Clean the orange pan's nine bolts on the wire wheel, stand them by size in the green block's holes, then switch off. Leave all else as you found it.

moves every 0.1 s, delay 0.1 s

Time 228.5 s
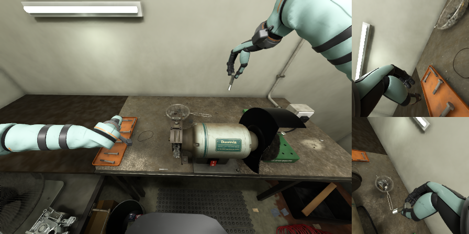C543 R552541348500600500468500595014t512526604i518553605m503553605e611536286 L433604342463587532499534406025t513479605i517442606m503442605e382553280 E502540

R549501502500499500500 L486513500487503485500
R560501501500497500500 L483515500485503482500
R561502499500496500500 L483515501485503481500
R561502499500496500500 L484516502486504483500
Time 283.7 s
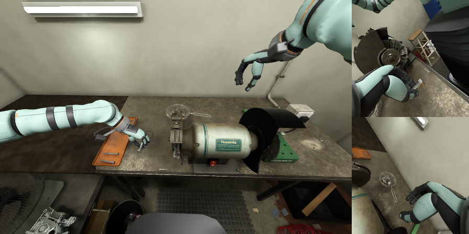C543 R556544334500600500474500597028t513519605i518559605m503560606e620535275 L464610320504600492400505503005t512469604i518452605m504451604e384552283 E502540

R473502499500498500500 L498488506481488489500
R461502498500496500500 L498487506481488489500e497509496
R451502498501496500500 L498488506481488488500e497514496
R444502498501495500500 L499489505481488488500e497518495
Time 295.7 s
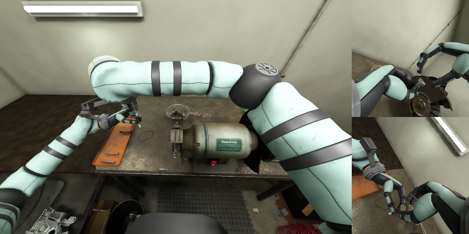C543 R463570329507600507475495597028t513519605i518559605m503560606e542533302 L463581331589500455455502411005t513469604i518452605m504451604e387597263 E502540

R502507499
R501505499
hold
hold
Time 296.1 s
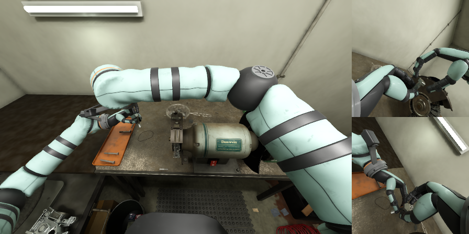C543 R463573329507599507475495597028t513519605i518559605m503560606e542534303 L463581331589500455455502411005t513469604i518452605m504451604e387597263 E502540

hold
hold
Rt500503500m500499500
Rt500507500i500496501m500494500
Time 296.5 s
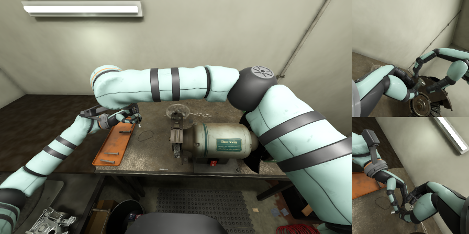C543 R463573329507599507475495597028t513519605i518559605m503560606e542534303 L463581331589500455455502411005t513469604i518452605m504451604e387597263 E502540

Ri500496501
Rt500506500i500495500m500494500
Rt500505500i500492500m500494500
Rt500505500i500493500m500494500
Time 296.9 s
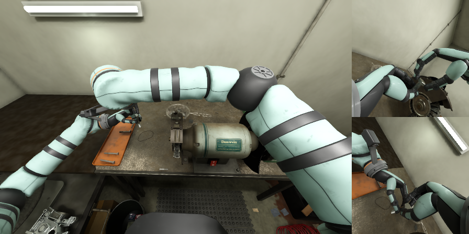C543 R463573329507599507475495597017t513525605i518555606m503554606e542534303 L463581331589500455455502411005t513469604i518452605m504451604e387597263 E502540

Rt500500499i500493499m500499499
Rt500506498i499497498m500498498
Rt501512496i499495497m500497498
Rt501515495i499494497m500495498
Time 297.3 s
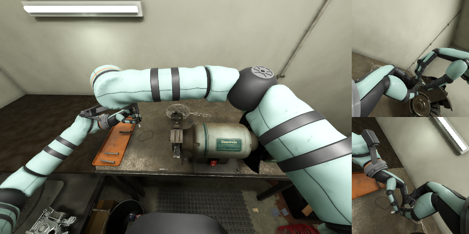C543 R463573329507599507475495597013t513525605i518550606m503552605e542534303 L463581330589500455455502411005t513469604i518452605m504451604e387597263 E502540

Rt501512497i500495499
Rt501510497
hold
hold
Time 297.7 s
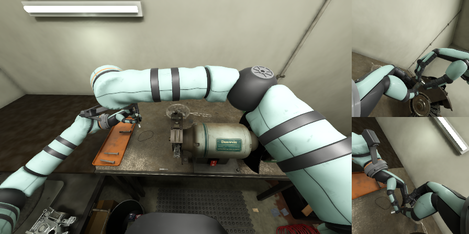C543 R463573329507599507475495597010t513528604i518549605m503552606e542534303 L463581331589500455455502411005t513469604i518452605m504451604e387597263 E502540

hold
hold
hold
hold
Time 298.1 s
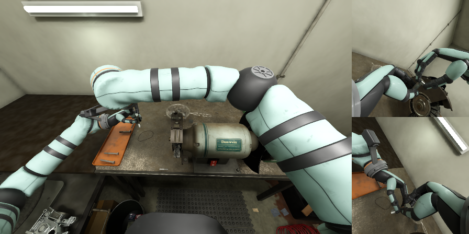C543 R463573329507599507475495597010t513528604i518549605m503552606e542534303 L463581331589500455455502411005t513469604i518452605m504451604e387597263 E502540

hold
hold
hold
hold
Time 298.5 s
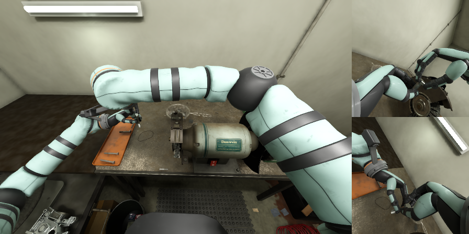C543 R463573329507599507475495597010t513528604i518549605m503552606e542534303 L463581331589500455455502411005t513469604i518452605m504451604e387597263 E502540

hold
hold
hold
hold
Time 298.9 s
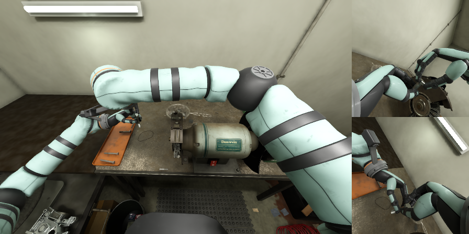C543 R463573329507599507475495597010t513528604i518549605m503552606e542534303 L463581331589500455455502411005t513469604i518452605m504451604e387597263 E502540

hold
hold
hold
hold
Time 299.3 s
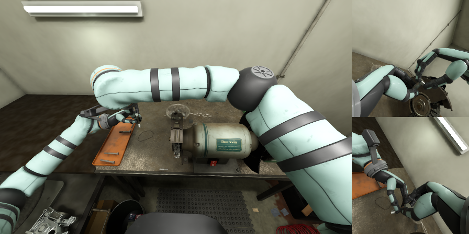C543 R463573329507599507475495597010t513528604i518549605m503552606e542534303 L463581331589500455455502411005t513469604i518452605m504451604e387597263 E502540

hold
hold
hold
hold
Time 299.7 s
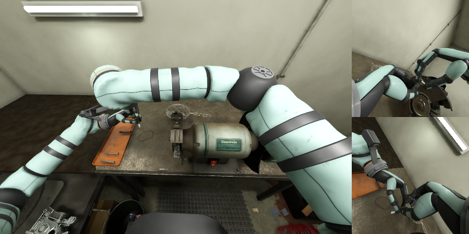C543 R463573329507599507475495597010t513528604i518549605m503552606e542534303 L463581331589500455455502411005t513469604i518452605m504451604e387597263 E502540

hold
hold
hold
hold
